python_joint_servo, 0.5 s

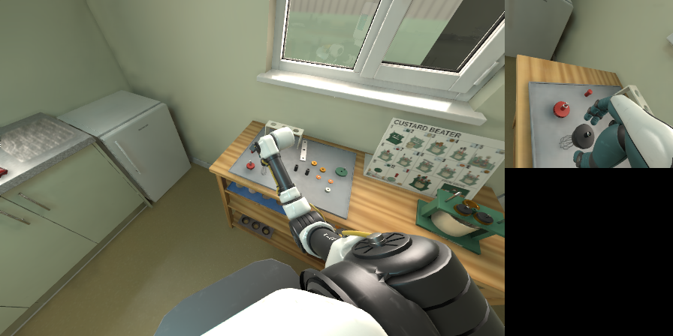R joints 24 15 94 11 -81 6, 552 -330 970, -1 -1 -100, 99 -10 -1, 51, tips 15 14 124, 24 80 125, 6 80 125, -10 40 66, -21 40 59. Torso joints 441. Base. Head -25 48. Camera 64 -38 1542, 60 -28 -74, -42 -91 0
arm.servo_j([0.412, 0.258, 1.634, 0.185, -1.409, 0.103])
arm.gripper.move(0.051)
arm.move_thumb(0.015, 0.014, 0.124)
arm.move_index(0.024, 0.080, 0.125)
arm.move_middle(0.006, 0.080, 0.125)
arm.move_ring(-0.010, 0.040, 0.066)
arm.move_little(-0.021, 0.040, 0.059)
torso.move(0.441)
base.move(0.000, 0.000, 0.000)
head.move(-0.438, 0.836)

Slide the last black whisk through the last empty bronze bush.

arm.servo_j([0.409, 0.258, 1.631, 0.185, -1.402, 0.102])
arm.gripper.move(0.040)
arm.move_thumb(0.015, 0.020, 0.124)
arm.move_index(0.024, 0.075, 0.125)
arm.move_middle(0.006, 0.075, 0.125)
arm.move_ring(-0.010, 0.040, 0.065)
arm.move_little(-0.022, 0.040, 0.058)
base.move(0.000, 0.000, 0.001)
